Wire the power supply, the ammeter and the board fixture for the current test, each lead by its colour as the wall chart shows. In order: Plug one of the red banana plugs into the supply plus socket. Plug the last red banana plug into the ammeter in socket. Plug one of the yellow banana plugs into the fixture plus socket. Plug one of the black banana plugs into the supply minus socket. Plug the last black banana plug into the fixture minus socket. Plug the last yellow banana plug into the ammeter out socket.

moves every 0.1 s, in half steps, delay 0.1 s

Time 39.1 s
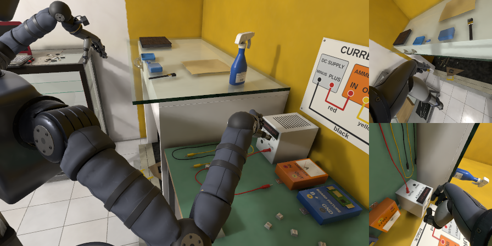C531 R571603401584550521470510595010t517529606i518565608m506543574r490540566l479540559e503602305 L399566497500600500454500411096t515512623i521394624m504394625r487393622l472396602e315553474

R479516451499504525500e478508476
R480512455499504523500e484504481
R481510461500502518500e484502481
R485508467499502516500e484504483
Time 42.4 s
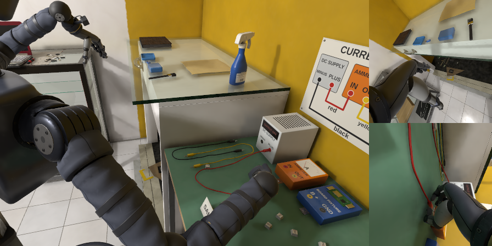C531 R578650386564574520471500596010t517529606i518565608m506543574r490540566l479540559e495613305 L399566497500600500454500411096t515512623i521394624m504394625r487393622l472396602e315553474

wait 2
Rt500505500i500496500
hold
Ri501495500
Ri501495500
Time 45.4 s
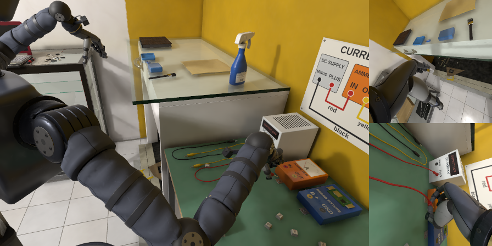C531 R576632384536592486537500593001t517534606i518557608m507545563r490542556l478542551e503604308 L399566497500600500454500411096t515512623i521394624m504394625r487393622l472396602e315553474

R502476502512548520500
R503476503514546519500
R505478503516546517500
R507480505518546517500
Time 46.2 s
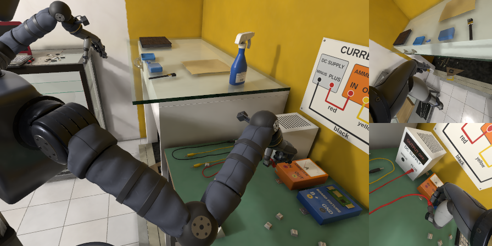C531 R577622386501600498590500544001t517534606i518557608m507545563r490542556l478542551e508604318 L399566497500600500454500411096t515512623i521394624m504394625r487393622l472396602e315553474

R514488509522546506500
R514488509523546503500
R515490511525546501500
R515492511522546499500
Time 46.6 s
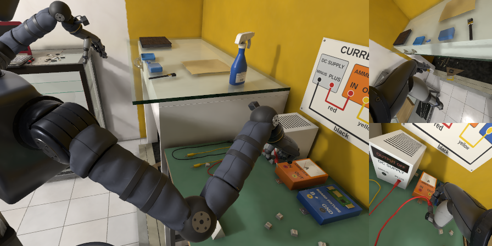C531 R580619389499599516600500510001t517534606i518557608m507545563r490542556l478542551e508607324 L399566497500600500454500411096t515512623i521394624m504394625r487393622l472396602e315553474

R515496513522546497500
R517498513523548495500
R517498513523548493500
R517500515523546491500
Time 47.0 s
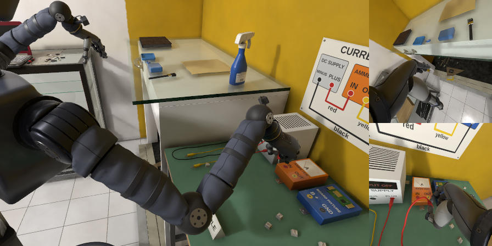C531 R584618391507595530598499478001t517534606i518557608m507545563r490542556l478542551e507612331 L399566497500600500454500411096t515512623i521394624m504394625r487393622l472396602e315553474

R517502515522546489500i502491495r499501499
R517504515520546488500t502507497i502492495
R517504515517546486500
R520506516517548484500t501507497
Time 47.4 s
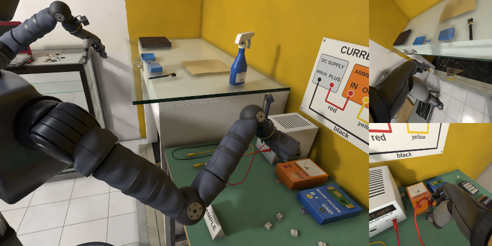C531 R589618395530586541581500441001t517534606i519557608m507545563r490543556l478542551e504616340 L399566497500600500454500411096t515512623i521394624m504394625r487393622l472396602e315553474

R520508516517548482500e492506549
R520512516514546481500t501508497i501491495
R519514514512546479500i501492495
R517520515512546479500i501491495
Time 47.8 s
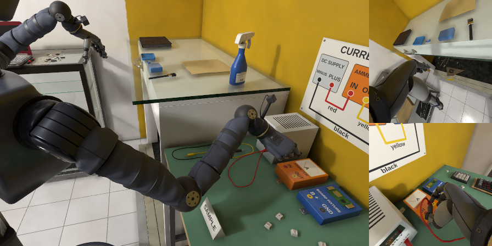C531 R595619398555576535554500416001t517534606i519557608m507545563r490543556l478542551e502618351 L399566497500600500454500411096t515512623i521394624m504394625r487393622l472396602e315553474

R515524513509544477500
R510526510504534483500t501510495
R505530505502520489500t501509496i502492496
R502532502501508496500
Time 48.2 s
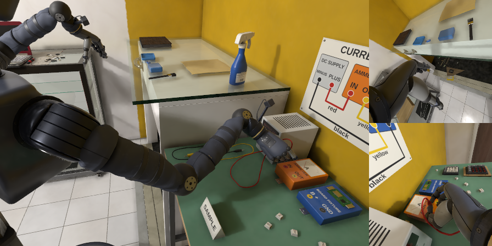C531 R599623401573565521528499404001t517534607i518557608m507545563r490543556l478542551e500617364 L399566497500600500454500411096t515512623i521394624m504394625r487393622l472396602e315553474

R502530500
R500522500
hold
R500502500502502500500
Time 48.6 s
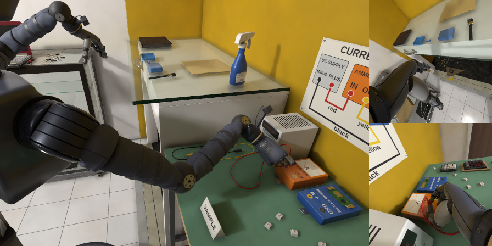C531 R600630401576562517522499402001t517535607i520557608m507545563r490543556l478542551e499618365 L399566497500600500454500411096t515512623i521394624m504394625r487393622l472396602e315553474

R500500498
R500498498500500500500
hold
R500500500500500502500
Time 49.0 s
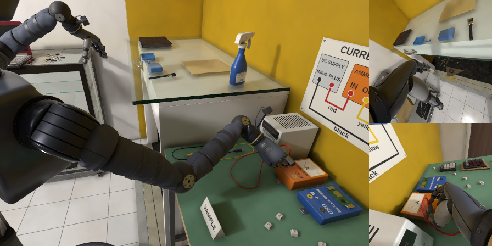C531 R600631401577562517521500402001t517535607i520557608m507545563r490543556l478542551e499618365 L399566497500600500454500411096t515512623i521394624m504394625r487393622l472396602e315553474

R498504502501500506500
R498506502
R498506500502500502500
R500506498
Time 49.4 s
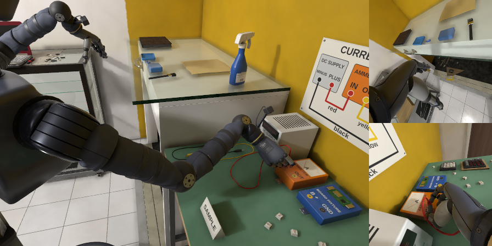C531 R599631401575564517521501402001t517535607i520557608m507545563r490543556l478542551e499618366 L399566497500600500454500411096t515512623i521394624m504394625r487393622l472396602e315553474

R500508500500500500500
R500508500
hold
hold
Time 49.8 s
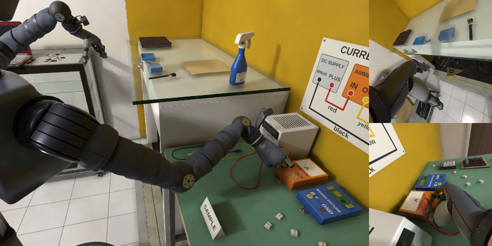C531 R599633401575564517521502402001t517535607i520557608m507545563r490543556l478542551e499618366 L399566497500600500454500411096t515512623i521394624m504394625r487393622l472396602e315553474

hold
R500504500
R500510500
R500514500
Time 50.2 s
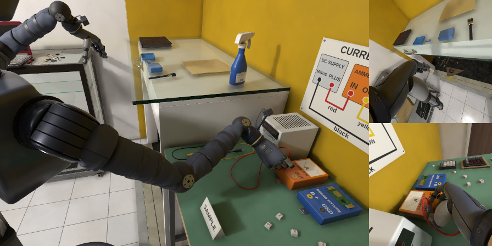C531 R599633401575564517521501402001t517535607i520557608m507545563r490543556l478542551e499618366 L399566497500600500454500411096t515512623i521394624m504394625r487393622l472396602e315553474

R500514500t501510495i501490495
Rt501512494i501489494
R502512500t501514493i501487492
Rt502515492i502485491
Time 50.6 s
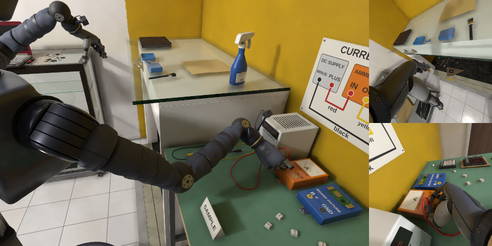C531 R599635401575564517521501402001t518535606i520557608m507545563r490543556l478542551e498618366 L399566497500600500454500411096t515512623i521394624m504394625r487393622l472396602e315553474

Rt502517490i502484489
Ri501483489
Rt502518489
hold
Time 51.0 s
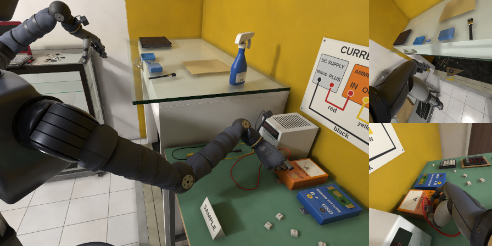C531 R599635401575564517521501402001t518535607i519557608m507545563r490543556l478542551e499618366 L399566497500600500454500411096t515512623i521394624m504394625r487393622l472396602e315553474

hold
R498512502i503483488
R498518502t502519488i503482488
R498524502
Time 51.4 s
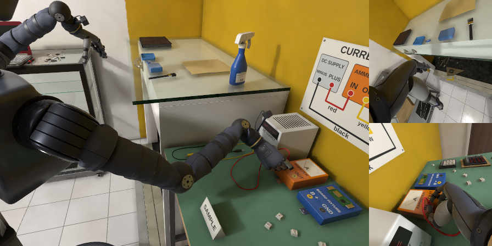C531 R599635401575564517521501402001t518535607i519557608m507545563r490543556l478542551e498619366 L399566497500600500454500411096t515512623i521394624m504394625r487393622l472396602e315553474

R499528504
hold
hold
hold
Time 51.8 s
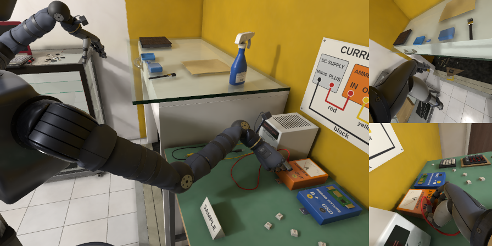C531 R599636401576563517521501402001t520535607i518557608m507545563r490543556l478542551e498619366 L398565497500600500453500411096t515512623i521394624m504394625r487393622l472396602e315553474

R499520506
hold
hold
R501524504498498502500
R501526504497498503500
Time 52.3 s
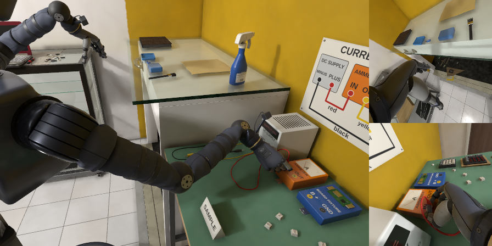C531 R599636401576563517521501402001t520535607i518557608m507545563r490543556l478542551e498619366 L398565497500600500453500411096t515512623i521394624m504394625r487393622l472396602e315553474

R502528502497500503500
R502524500496500501500
hold
hold
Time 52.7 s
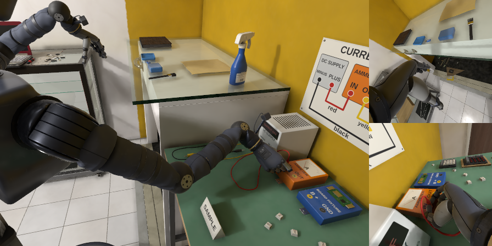C531 R599637401576563516522499402001t520535606i518557608m507545563r490543556l478542551e498619366 L398565497500600500454500411096t515512623i521394624m504394625r487393622l472396602e315553474

hold
R500516502
R500510502
R502506502
R502502502
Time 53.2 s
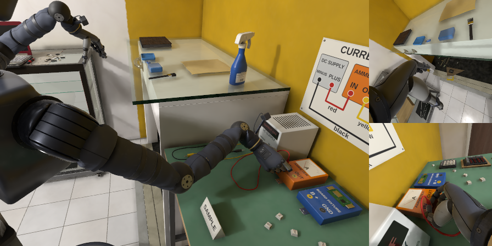C531 R599637401576564516522499402001t520535607i518557608m507545563r490543556l478542551e498619366 L399566497500600500454500411096t515512623i521394624m504394625r487393622l472396602e315553474

hold
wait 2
R500502500t500517489i504484489m500500501r500500501l500500501
Rt499509495i502493495m500499505r500499504l501498502
R498500500t498498499i500504499m500499509r500498508l501499504
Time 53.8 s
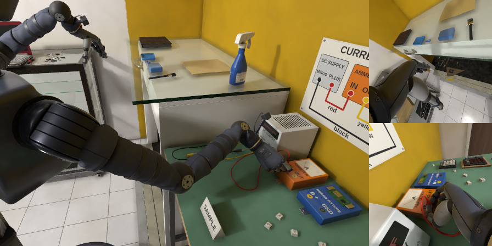C531 R599637401575564516522499402001t520535607i518557608m507545564r490542556l478542551e498619366 L399565497500600500454500411096t515512623i521394624m504394625r487393622l472396602e315553474

Rt497494500i499508499m500501507r500499505l500498504
R498498498t498493501i499508500m500500506l500499503e505498493
R498496498t499495501r500500502
R491488498i500501500l500500502
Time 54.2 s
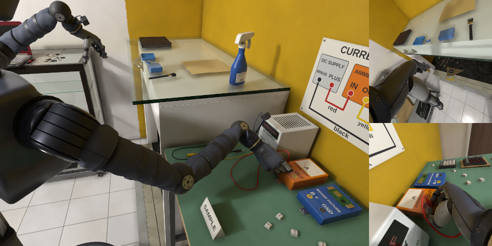C531 R599637401575564516522499402010t517529607i518565608m507544573r490541562l478540556e498619365 L399566497500600500454500411096t515512623i521394624m504394625r487393622l472396602e315553474

R483482498r500500502
R472474496500494500500t500501500r500500502l500500502
R462468496500486502500
R453470498499470504500r500499501l501500501
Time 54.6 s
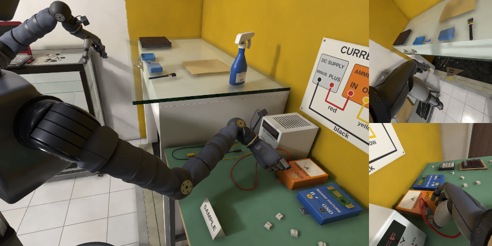C531 R594633400574564518525499403010t517529607i518565608m507544574r490541565l478540558e497621362 L399566497500600500454500411096t515512623i521394624m504394625r487393622l472396602e315553474

R446474504499452504500l501500501
R441482511497444505500e482526410
R442490515497442505500
R444496516497440505500t500499500
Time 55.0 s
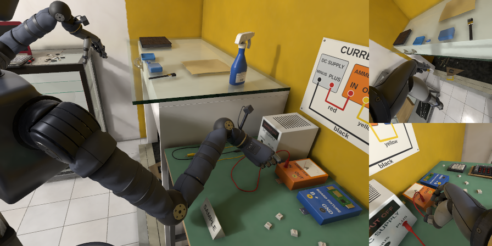C531 R581628403561567542558499418010t517529607i518565608m507544574r490540566l479540559e493628346 L399566497500600500454500411096t515512623i521394624m504394625r487393622l472396602e315553474

R448498515495440505500
R450496515495440505500e499488420
R452498515495440505500e503478421
R454498514495440503500e505472427
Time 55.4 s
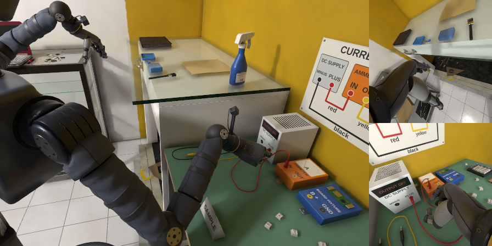C531 R568627407534571562588499453010t517529607i518565608m507544574r490540566l479540559e491628329 L399566497500600500454500411096t515512623i521394624m504394625r487393622l472396602e315553474

R454498514495440503500e508466435
R454500514494440501500e514460440
R456500516496442501500e519454445
R458500515496442501500e523450454
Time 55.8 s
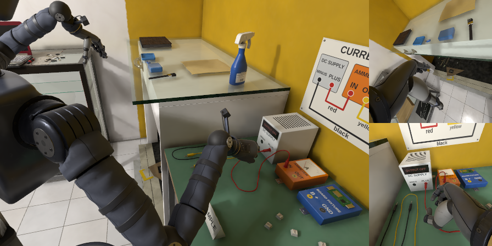C531 R556627411503575567600499497010t517529607i518565608m507544574r490540566l479540559e493621314 L399566497500600500454500411096t515512623i521394624m504394625r487393622l472396602e315553474

R458500513494440501500e527446465
R460500513494440499500
R460500515494442499500
R458502515495442497500
